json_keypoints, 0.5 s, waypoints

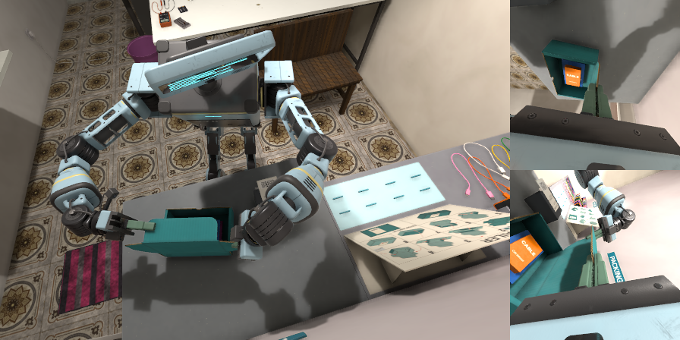R 608 -120 220, 8 100 -1, 9 0 100, 2. L 643 114 186, 1 -45 -89, 100 1 0, 2. Base. Camera 788 196 862, -49 -4 -87, -2 100 -4
{"right": {"points": [598.5, -239.7, 220.7, 606.7, -120.1, 208.8, 608.9, -120.1, 230.9]}, "left": {"points": [642.3, 167.9, 293.4, 654.0, 114.2, 186.2, 632.1, 114.0, 186.1]}, "base": [0.0, 0.0, 0.000]}

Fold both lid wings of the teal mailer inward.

{"right": {"points": [617.7, -301.5, 258.6, 603.5, -183.9, 224.2, 640.4, -180.6, 266.9]}, "left": {"points": [642.4, 168.2, 293.5, 652.8, 114.6, 186.2, 632.8, 114.5, 186.2]}, "base": [0.0, -0.2, 0.000]}
